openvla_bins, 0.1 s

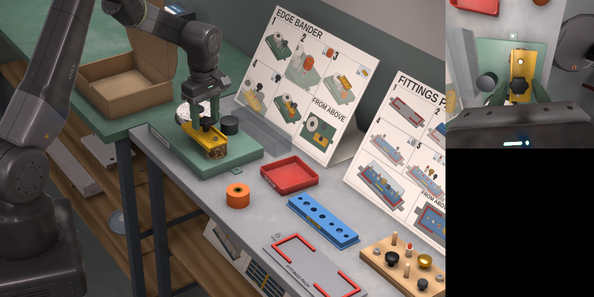R -45 -72 1885, 2 84 55, -74 38 -56, 52. Base. Camera 1095, -2 -83 -55

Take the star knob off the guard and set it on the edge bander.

128 128 128 129 160 149 120 128 128 128
